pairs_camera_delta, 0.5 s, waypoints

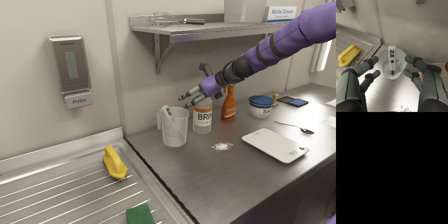R 81 -52 859, -68 39 62, 51 -37 78, 58, tips 18 -37 147, 18 37 147, -18 37 147, -18 -36 146. Camera 527, -2 -91 -41

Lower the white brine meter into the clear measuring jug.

position x=+37 y=-3 z=-25 rotation rx=-0.2 ry=+0.0 rz=-0.2 grip=+63 thumb thumb_x=+0 thumb_y=-32 thumb_z=+0 index index_x=+0 index_y=+35 index_z=+0 middle middle_x=+0 middle_y=+35 middle_z=+0 ring ring_x=+0 ring_y=-35 ring_z=+0
